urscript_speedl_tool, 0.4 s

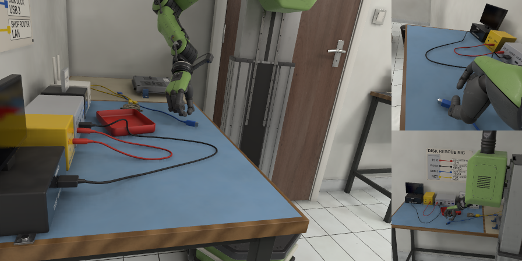R -2 239 807, 29 94 -18, -39 -6 -92, 7, tips 18 31 107, 18 63 108, 7 43 74, -10 40 66. Base. Camera 268, 3 33 95, 100 -10 0

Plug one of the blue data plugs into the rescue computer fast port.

speedl(in_tool([-0.001, 0.003, 0.044, -0.05, -0.01, -0.05]), a=5)
rq_move(237)
set_thumb([0.000, 0.000, 0.000])
set_index([0.000, 0.000, 0.000])
set_middle([0.000, 0.000, 0.000])
set_ring([0.000, 0.000, 0.000])
set_base([0.000, 0.000, 0.000])
